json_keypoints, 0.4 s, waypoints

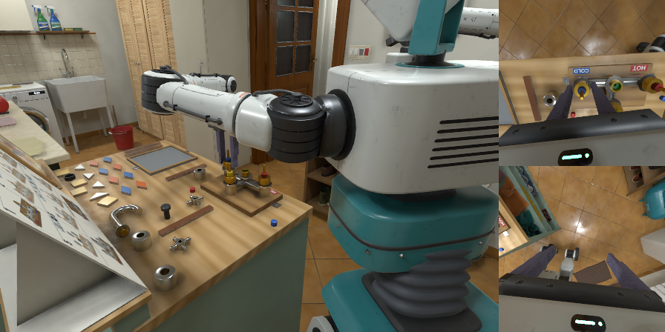R 384 -216 260, 0 0 -100, 0 -100 0, 128. L 524 303 82, 0 0 -100, -77 -64 0, 46. Base. Camera -369 389 481, 89 -16 -42, -18 -98 -2
{"right": {"points": [383.6, -216.3, 379.9, 383.6, -142.3, 259.9, 383.7, -290.3, 259.9]}, "left": {"points": [524.1, 303.4, 202.3, 498.8, 282.0, 82.3, 550.0, 324.2, 82.3]}, "base": [0.0, 0.0, 0.000]}

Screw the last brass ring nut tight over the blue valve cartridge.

{"right": {"points": [383.5, -216.4, 379.6, 383.6, -142.3, 259.6, 383.6, -290.3, 259.6]}, "left": {"points": [524.3, 303.3, 202.7, 524.9, 270.2, 82.7, 524.4, 336.6, 82.7]}, "base": [0.1, 0.1, 0.000]}
